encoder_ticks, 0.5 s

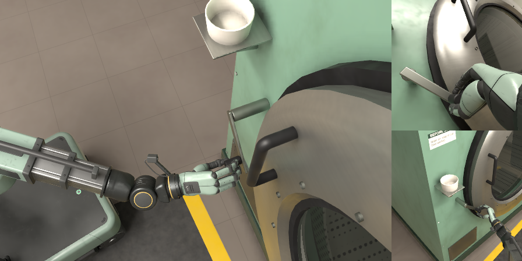R joints 45 74 63 68 136 -32 -90, 631 -414 778, 95 7 -30, 25 -74 62, 20, tips 15 30 124, 21 65 124, 3 65 124, -12 61 122. Torso joints 395. Camera 385 -681 1733, 21 37 -90, 84 -54 -3
2563,2887,63,68,3592,1682,1020,20,15,30,124,21,65,124,3,65,124,-12,61,122,395

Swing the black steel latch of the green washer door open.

2501,2860,53,58,3646,1782,1229,5,17,39,121,21,59,123,4,62,123,-12,61,122,395
